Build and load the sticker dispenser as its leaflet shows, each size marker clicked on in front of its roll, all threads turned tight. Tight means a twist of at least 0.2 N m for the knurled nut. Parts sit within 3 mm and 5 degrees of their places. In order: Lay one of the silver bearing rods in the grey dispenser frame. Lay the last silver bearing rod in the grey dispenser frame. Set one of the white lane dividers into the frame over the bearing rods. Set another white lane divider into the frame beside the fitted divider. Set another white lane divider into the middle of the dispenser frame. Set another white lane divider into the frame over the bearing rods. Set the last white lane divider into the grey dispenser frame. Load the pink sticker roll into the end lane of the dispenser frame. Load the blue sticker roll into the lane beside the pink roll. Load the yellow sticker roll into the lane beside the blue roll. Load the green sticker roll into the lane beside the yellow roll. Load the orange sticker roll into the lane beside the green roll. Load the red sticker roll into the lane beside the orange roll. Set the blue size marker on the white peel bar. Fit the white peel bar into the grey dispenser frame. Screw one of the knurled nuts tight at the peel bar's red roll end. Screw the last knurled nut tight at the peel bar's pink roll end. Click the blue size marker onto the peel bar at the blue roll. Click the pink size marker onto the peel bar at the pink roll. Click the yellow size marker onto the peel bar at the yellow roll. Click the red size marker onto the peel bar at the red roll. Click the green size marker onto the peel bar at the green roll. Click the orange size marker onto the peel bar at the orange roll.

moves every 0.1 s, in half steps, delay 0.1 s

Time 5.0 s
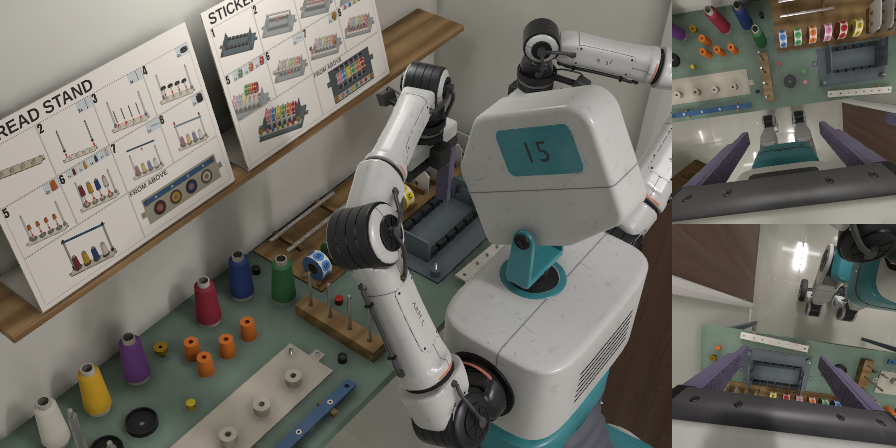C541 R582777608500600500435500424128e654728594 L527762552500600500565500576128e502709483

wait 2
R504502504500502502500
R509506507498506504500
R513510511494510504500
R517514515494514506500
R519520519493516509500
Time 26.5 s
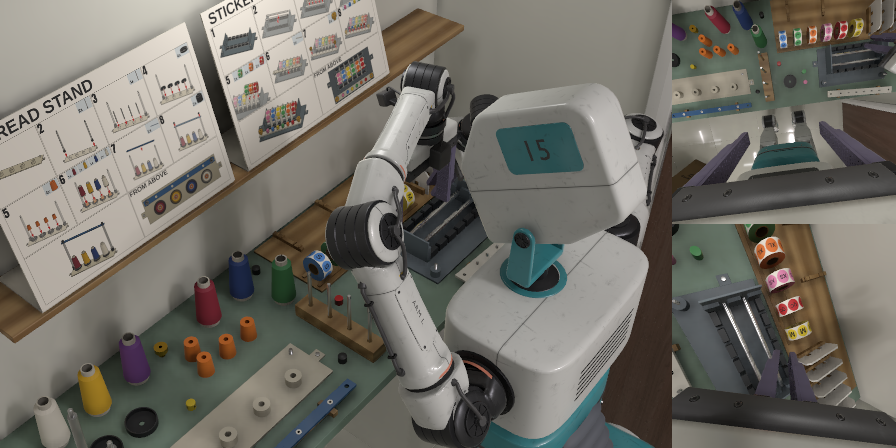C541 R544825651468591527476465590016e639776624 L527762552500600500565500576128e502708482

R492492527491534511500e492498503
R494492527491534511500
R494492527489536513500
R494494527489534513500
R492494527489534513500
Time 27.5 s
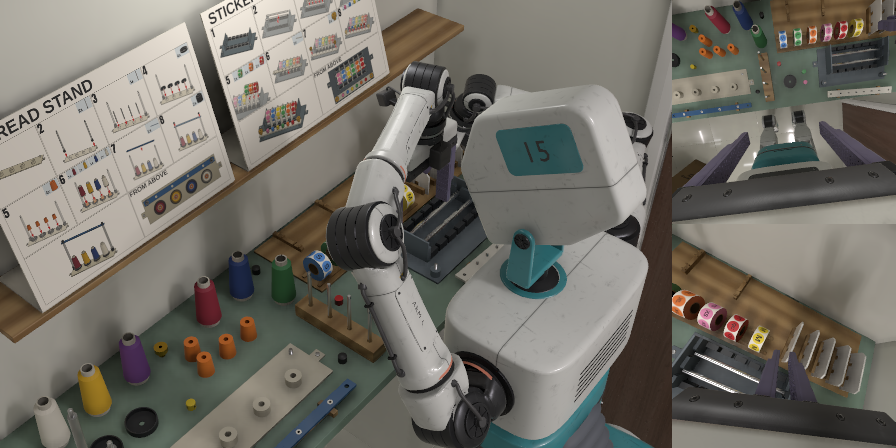C541 R541821666466589529543488589016e635776626 L527762552500600500565500576128e502709482

R488508529491530513500
R486520529493526511500
R486526521
R489526513498504502500
R494516506
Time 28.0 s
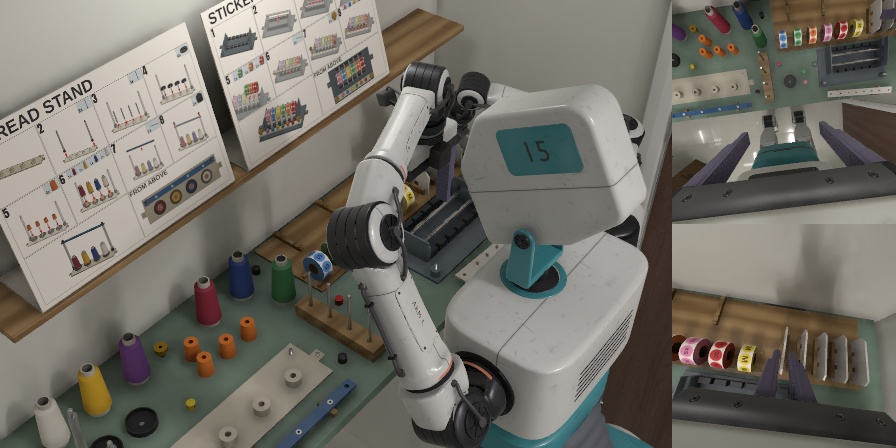C541 R537824673464588531565500576016e631777627 L527762552500600500565500576128e502709482

R498506502
R498500500
hold
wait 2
R500500500500500500503
hold
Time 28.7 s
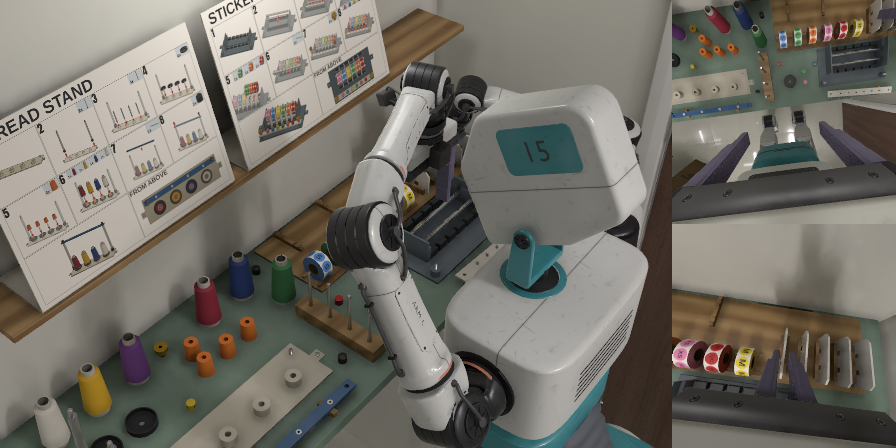C541 R536826674464588530565500576016e630778627 L527762552500600500564500576128e502709482

R496510502
R489530509
R483542513
R483542515
R489530511e488502503
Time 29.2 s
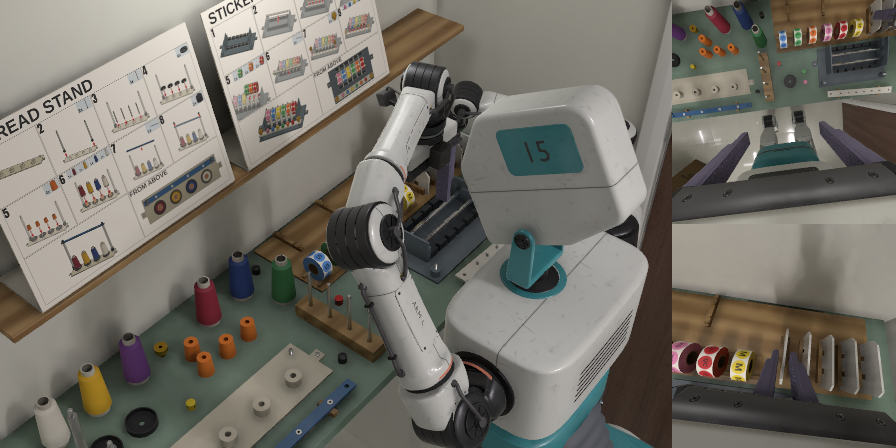C541 R534832675464588530565500576019e628780628 L527762552500600500564500576128e502709482

R496514504
hold
hold
hold
R500500500500500500481
hold
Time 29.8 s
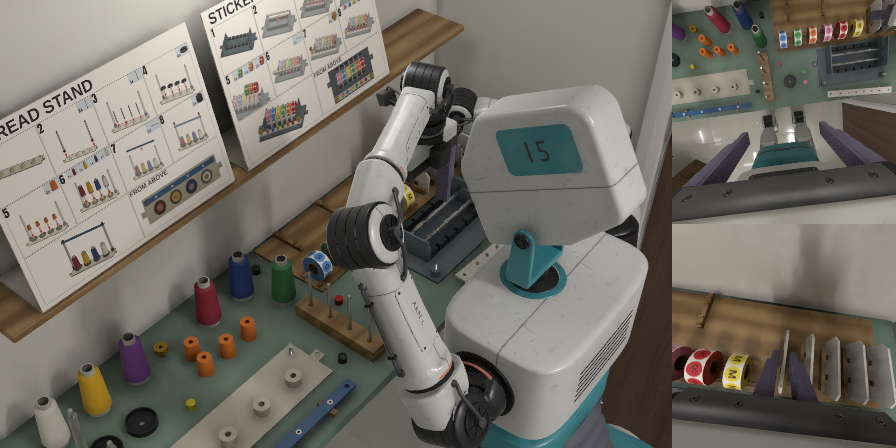C541 R533835677464588530565500576019e626780628 L527762552500600500564500576128e502709482

hold
hold
R500482496
R499452488
R500430470
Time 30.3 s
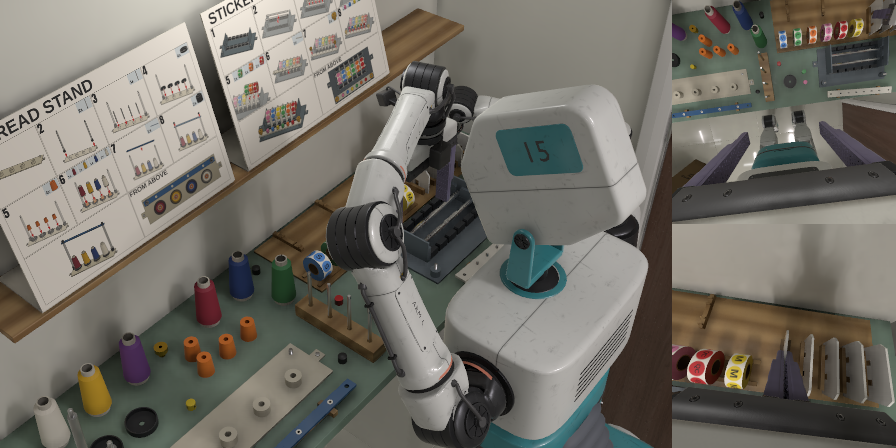C541 R533831676464588531565500576003e627779628 L527762552500600500565500576128e502709483

R500426442
R504436423
R503450411
R505468405
R504486399
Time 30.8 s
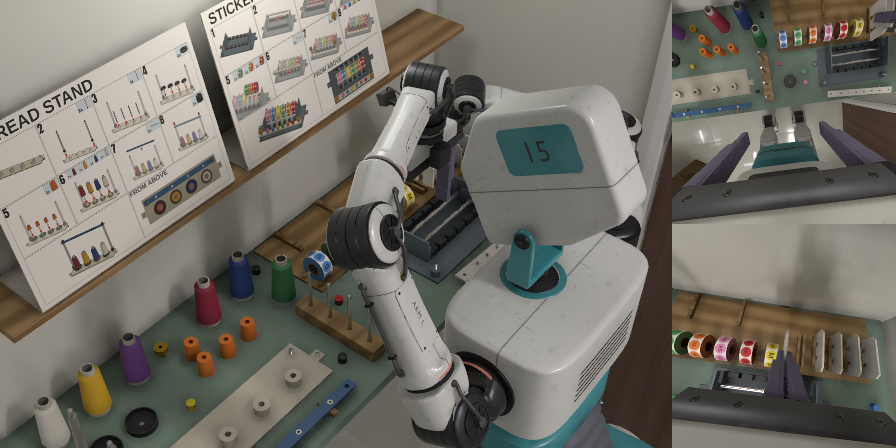C541 R533816658464588531565500576003e630775628 L527762552500600500564500576128e502709483

R502504396
R502518398
R503530410e498500500
R503544430e494502500
R501548456
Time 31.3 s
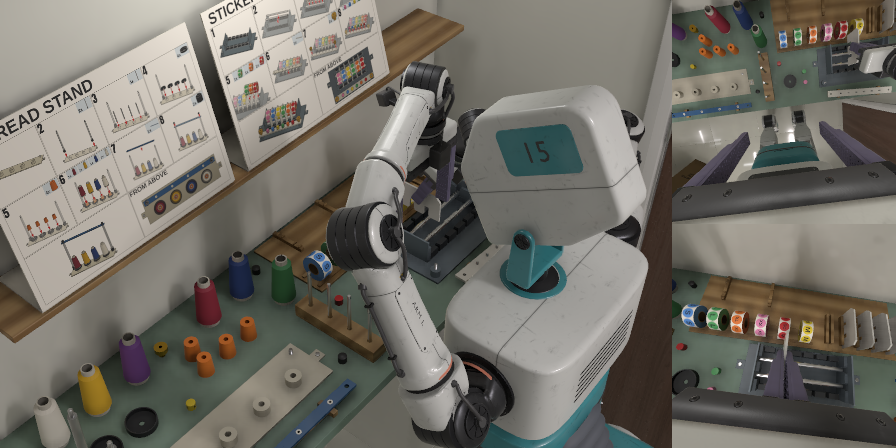C541 R534820632464588531565500576003e631775627 L527762552500600500564500576128e502709483

R500540480
R502526496
R500510500500500500500
hold
R500500500
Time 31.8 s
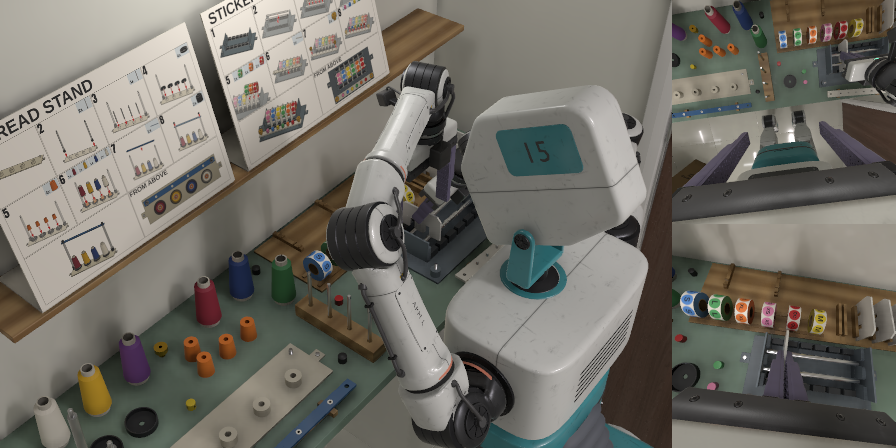C541 R535827628464588530565500576003e631777627 L527762552500600500565500576128e502709483

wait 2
R502516502
R504532504
R502532504
R500526502
R502524502
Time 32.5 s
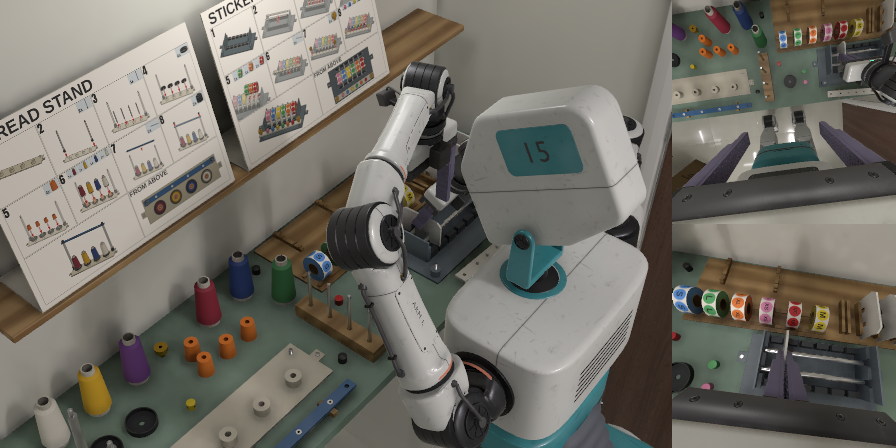C541 R535832628464588530565501576003e632778627 L527762552500600500564500576128e502709482

R502518502
R502510502
R502504504
hold
hold
R502502504502500498517
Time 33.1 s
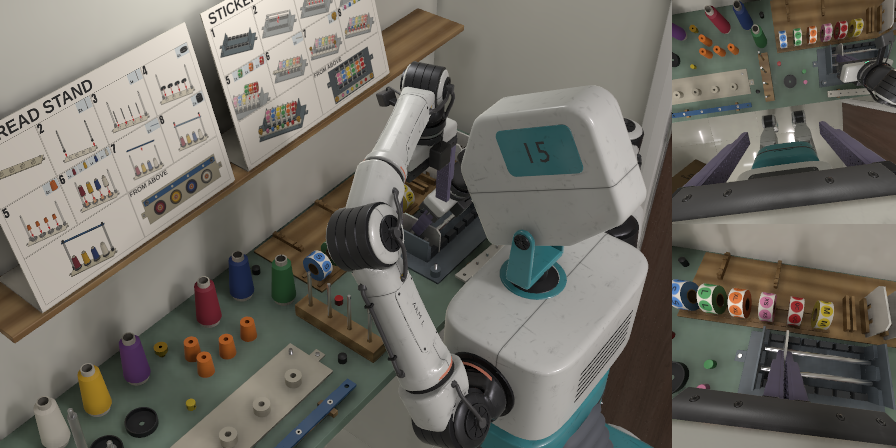C541 R535836628464588530565501576003e632780627 L527762552500600500564500576128e502709483

hold
hold
hold
hold
hold
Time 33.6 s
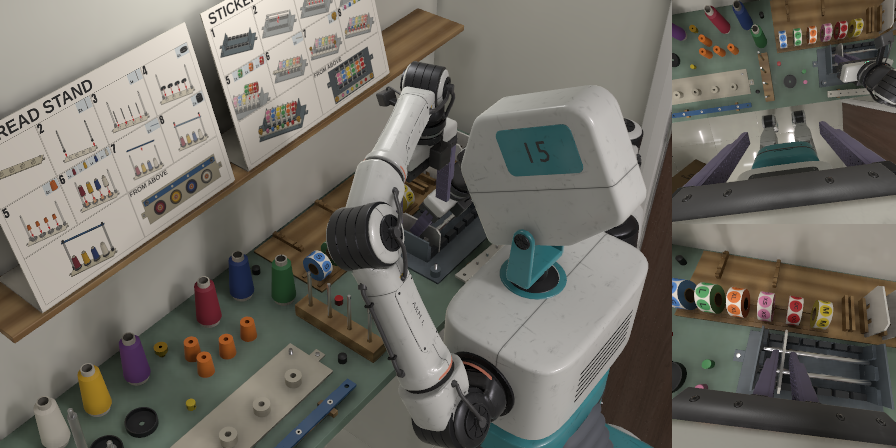C541 R535836629465588531565500576020e632780627 L527762552500600500565500576128e502709483

R506484494
R517458485
R525438490
R531432508
R527448540
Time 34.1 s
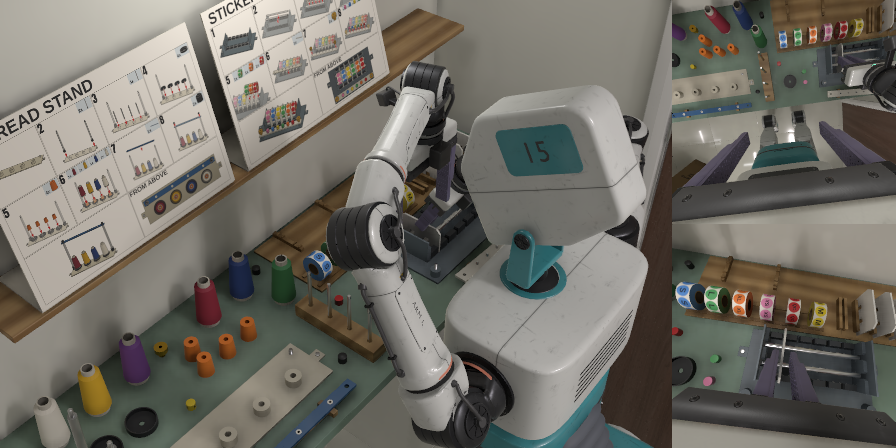C541 R538828627464588531565500576020e634777626 L527762552500600500565500576128e502709483

R518474575
R511492597
R510498604
R510496604
R510496604
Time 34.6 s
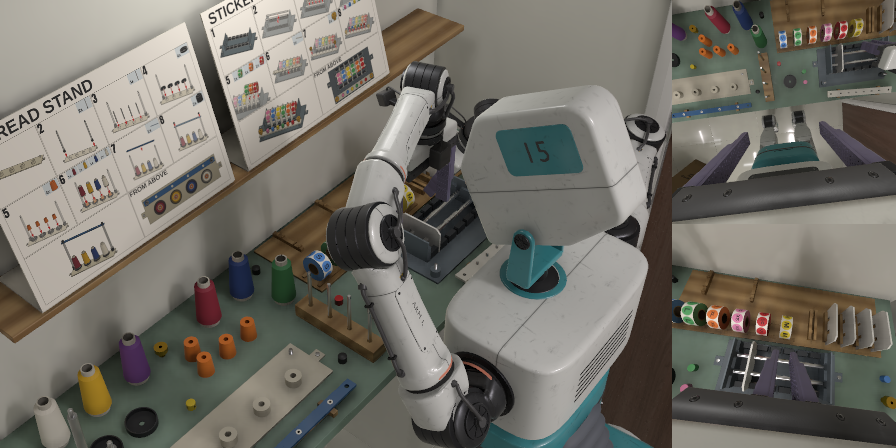C541 R543820647465589530565500576020e641776624 L527762552500600500565500576128e502709483

R510496604e492494503 Le500500502
R510496604
R505504594
R498520578
R492528555
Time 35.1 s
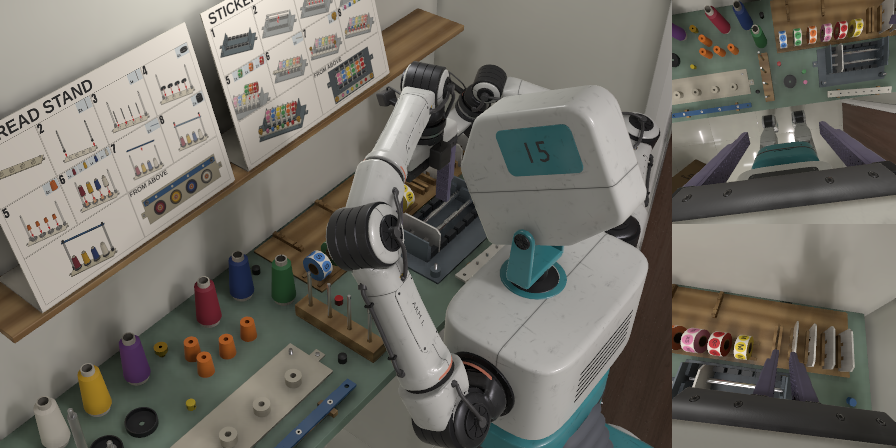C541 R546821677465589530565500576020e636776626 L527762552500600500565500576128e502709482

R490528529
R491522511
hold
R498502500
hold
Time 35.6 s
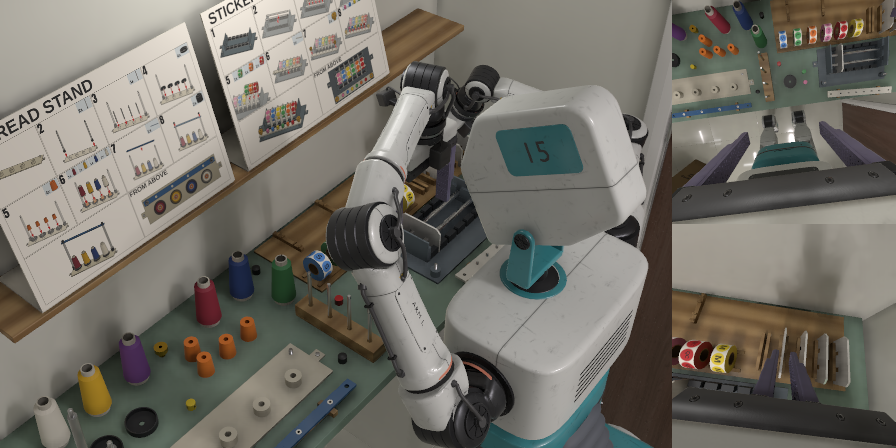C541 R544826683465588530565500576020e633777627 L527762552500600500565500576128e502709483

R500500500
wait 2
R492520505
R483540511
R481546513
R485536511500500502500
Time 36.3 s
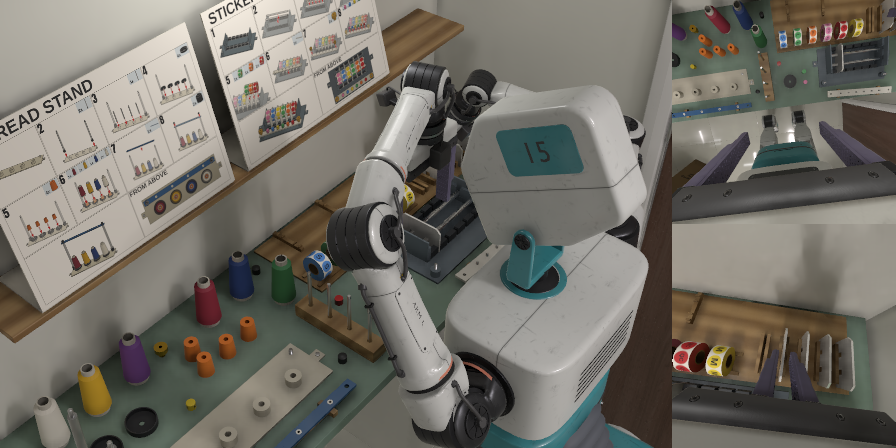C541 R542830684465588531565500576020e631779627 L527762552500600500564500576128e502709483

R492520507
R496506502
hold
hold
R502500500500500500480
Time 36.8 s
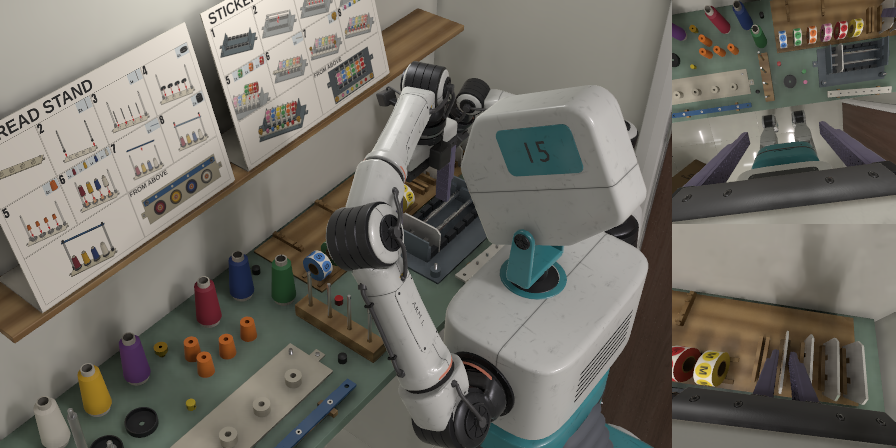C541 R540835685464588531565500576020e629780628 L527762552500600500565500576128e502709483

hold
hold
hold
hold
hold
R500496498
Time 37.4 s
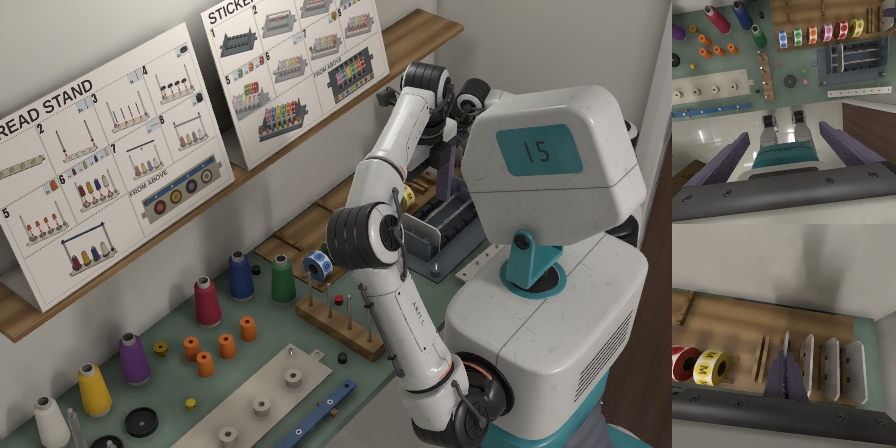C541 R540835685464588531565500576003e630780627 L527762552500600500564500576128e502709483

R497470490
R494444476
R488440447
R484450423498500500500
R485456413
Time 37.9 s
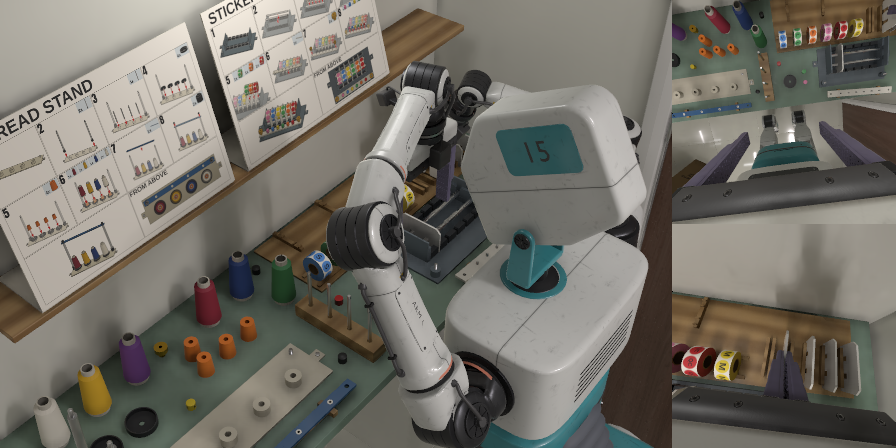C541 R539826679464588531565500576003e631778627 L527762552500600500564500576128e502709483

R491458408
R501460404e514484495
R509470401e516486495
R512490397e517490493
R514512399
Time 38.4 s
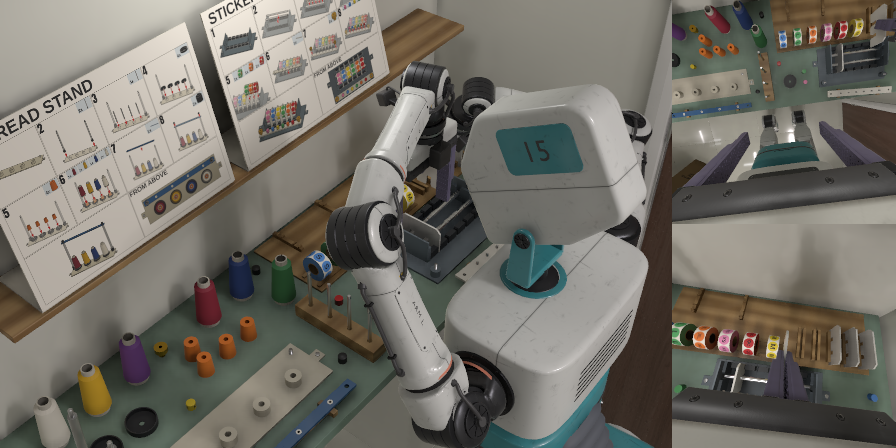C541 R538815654464588531565500576003e635775626 L527762552500600500565500576128e502709483

R512536419
R508552443
R504550470
R501536490
R500518498
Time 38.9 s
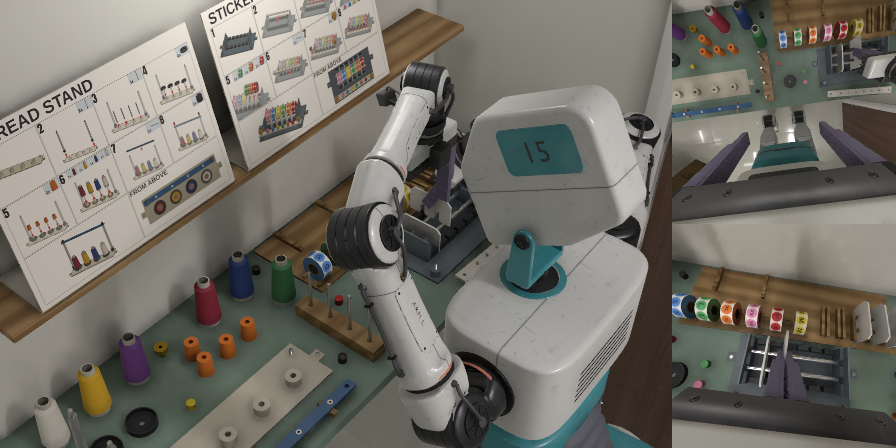C541 R540825635464588531565500576003e639776625 L527762552500600500565500576128e502709483

R500506500
hold
hold
hold
R500516498
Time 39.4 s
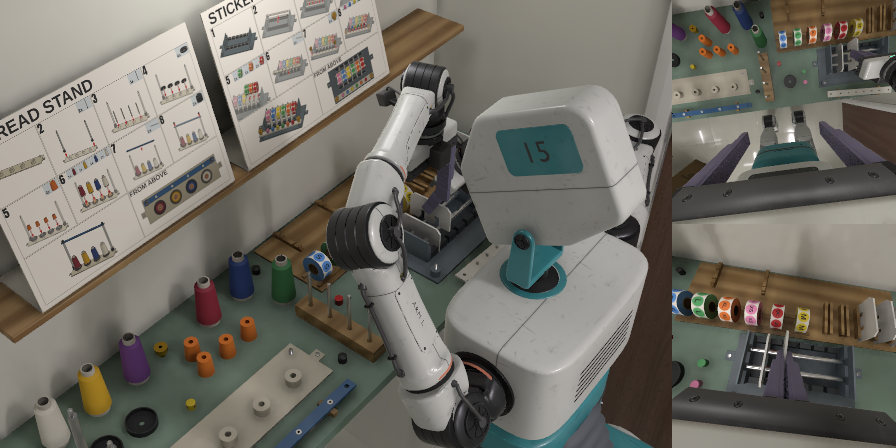C541 R540827635464588530565500576003e639777625 L527762552500600500565500576128e502709483

R500532496500502498500
R500532496
R498524498
R500522500
R500518500
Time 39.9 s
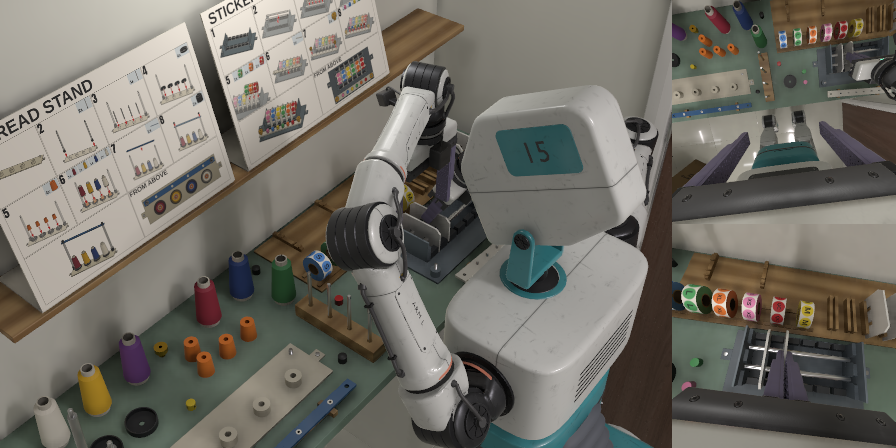C541 R540833635465589531565500576003e638778625 L527762552500600500565500576128e502709483

R500510500
hold
R500502500500500500500
hold
R500502500500500500517
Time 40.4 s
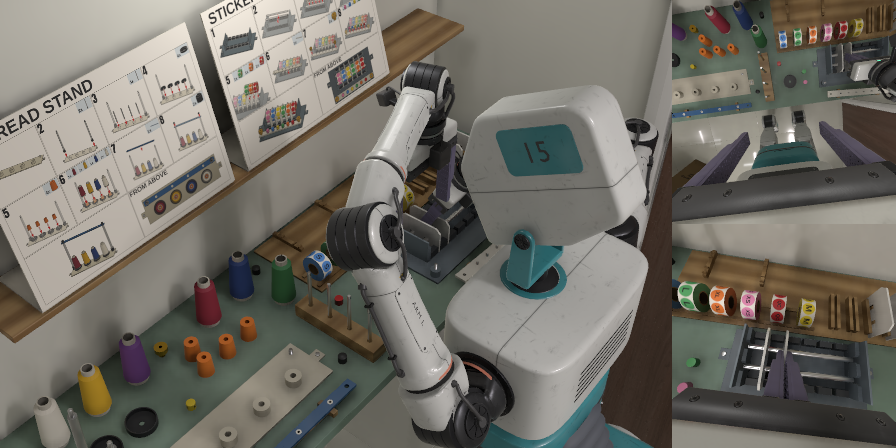C541 R540835635465588531565500576003e638779625 L527762552500600500565500576128e502709483

hold
hold
hold
R502494498
R511470491
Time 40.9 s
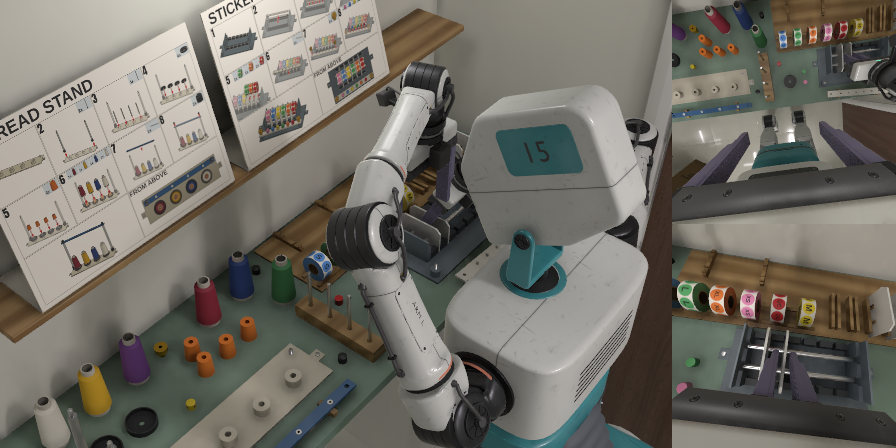C541 R540835635465588531565500576020e638779625 L527762552500600500564500576128e502709483

R523444486
R530434500
R530438526
R525462562
R517486591
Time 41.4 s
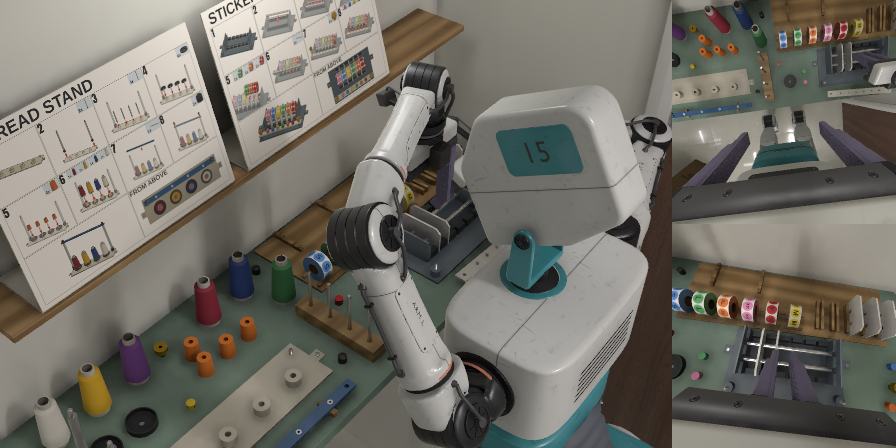C541 R547821637464588531565500576020e644776622 L527762552500600500564500576128e502709483

R512496603
R514498607
R514498607
R514498605
R512498605e479494510 Le500500500
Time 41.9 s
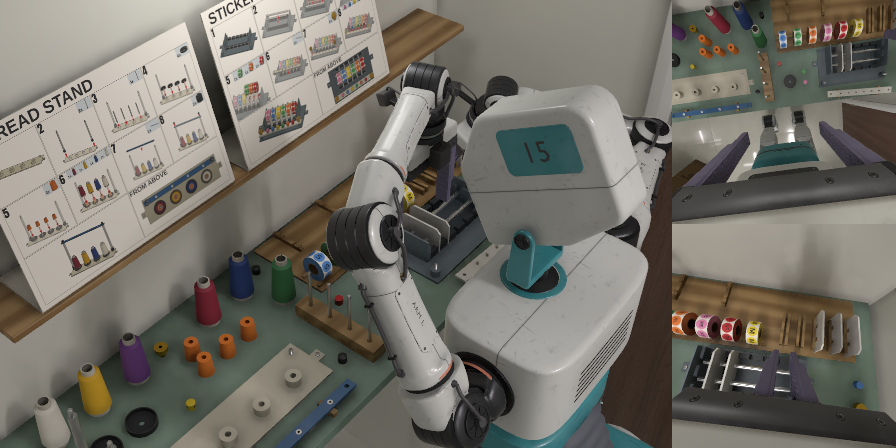C541 R551820665465589530565500576020e645776622 L527762552500600500565500576128e502709483

R510500602
R505510592
R497526572
R491530545502500500500
R490526521
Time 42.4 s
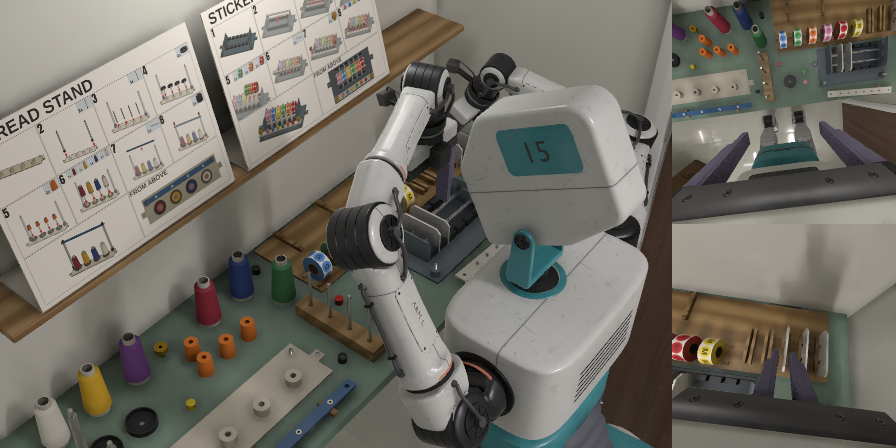C541 R552823689465589530565500576020e637776625 L527762552500600500564500576128e502709482

R492516507
hold
hold
hold
hold
hold
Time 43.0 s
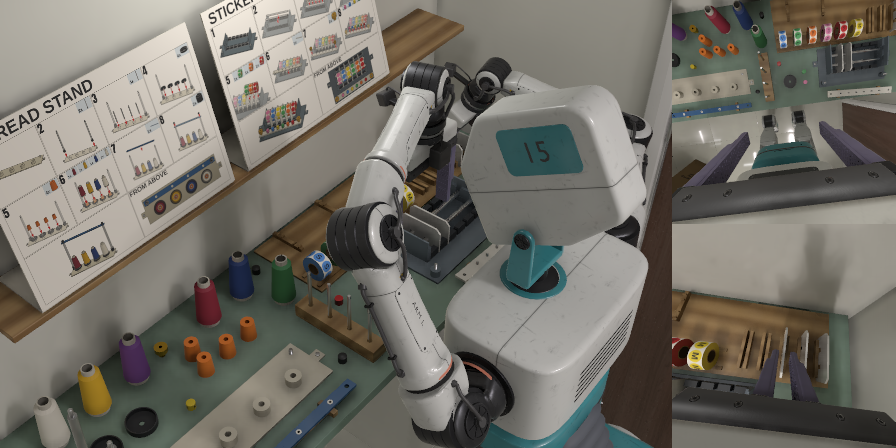C541 R551826690465588531565500576020e635777626 L527762552500600500564500576128e502709483

R490520507
R483540513
R481546515
R485536513
R492520507
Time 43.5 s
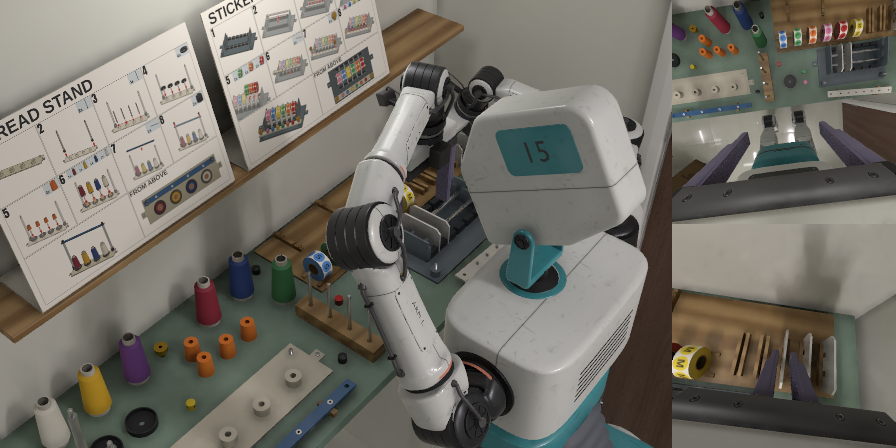C541 R547833693465588530565500576020e632779627 L527762552500600500564500576128e502709483

R498506502
R500500502500498502500
hold
R500500500500500500500
hold
